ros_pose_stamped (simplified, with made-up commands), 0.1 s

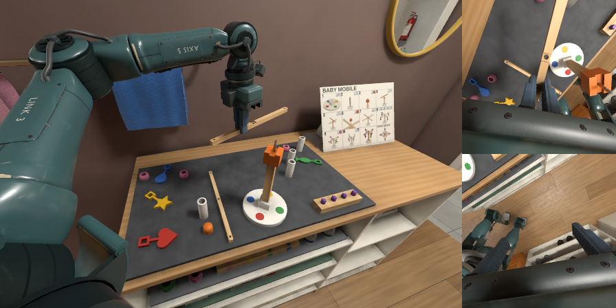R 399 -287 1200, 7 4 -100, 50 -87 0, 110. L 512 226 1099, 7 -3 -100, -43 -90 -1, 11. Base. Head 28 36. Camera 107 41 1327, 72 38 -58, 47 -88 0
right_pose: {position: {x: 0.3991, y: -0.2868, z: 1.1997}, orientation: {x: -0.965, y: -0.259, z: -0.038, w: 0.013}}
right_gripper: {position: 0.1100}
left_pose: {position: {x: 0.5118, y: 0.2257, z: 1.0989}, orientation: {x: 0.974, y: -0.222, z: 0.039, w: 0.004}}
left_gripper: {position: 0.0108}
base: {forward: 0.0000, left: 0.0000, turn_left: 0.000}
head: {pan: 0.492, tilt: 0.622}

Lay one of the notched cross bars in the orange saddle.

left_pose: {position: {x: 0.4899, y: 0.1821, z: 1.1309}, orientation: {x: 0.987, y: -0.158, z: 0.030, w: 0.004}}
left_gripper: {position: 0.0000}
base: {forward: -0.0001, left: -0.0002, turn_left: 0.000}
head: {pan: 0.489, tilt: 0.622}
